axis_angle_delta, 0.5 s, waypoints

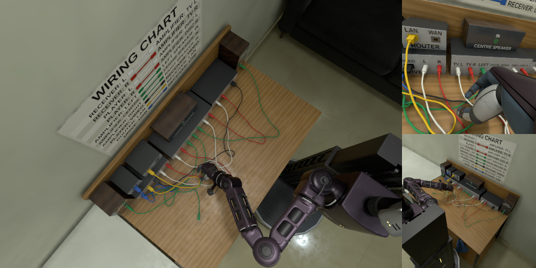R 298 -534 91, 43 -25 -87, -50 -87 0, 10, tips 13 23 105, 12 55 106, 6 37 63, -8 34 56, -18 32 50. Base. Camera 368 -467 1240, -19 -15 -97, -61 79 0

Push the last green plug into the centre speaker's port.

position: 6.2 4.6 -0.4; rotation: 0.00 -0.02 1.00 34.4; gripper: 1.0; thumb: 0.0 0.1 0.0; index: 0.0 0.0 0.0; ring: 0.0 0.0 0.0; little: 0.0 0.0 0.0
base: 0.0 0.0 0.0
